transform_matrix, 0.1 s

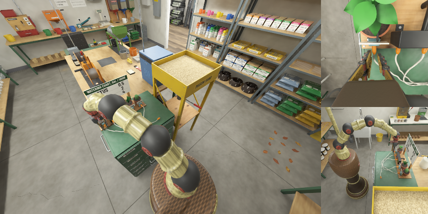R 735 210 58, -1 -1 -100, 3 -100 1, 19. Base. Camera 44 146 906, 50 -42 -76, -63 -77 1
matrix: 0.999 0.033 -0.011 0.735 0.033 -0.999 -0.006 0.210 -0.012 0.006 -1.000 0.058; gripper: 0.019
base: 0.000 0.000 0.000

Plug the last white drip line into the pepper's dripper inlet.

matrix: 1.000 -0.028 -0.007 0.719 -0.028 -1.000 -0.001 0.193 -0.007 0.001 -1.000 0.080; gripper: 0.034
